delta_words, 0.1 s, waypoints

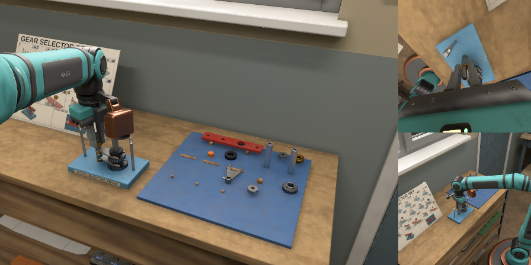R -271 528 807, 0 100 -1, 60 1 80, 17. Base. Camera 619, 1 52 85, 100 -3 0

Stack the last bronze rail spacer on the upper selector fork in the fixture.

R up 1 open 7 B501500500
